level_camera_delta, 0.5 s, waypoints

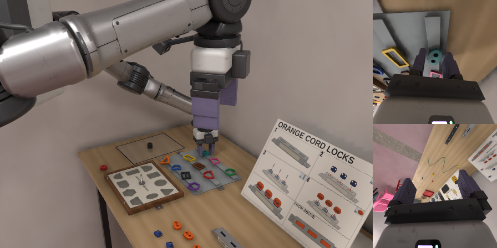R 43 219 549, 0 100 0, 36 0 93, 94. L 64 750 1390, 0 100 0, 96 0 28, 39. Base. Camera 778, -1 41 91, 100 2 0

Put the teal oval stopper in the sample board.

R500501500 L500498500500498500485 B500500500
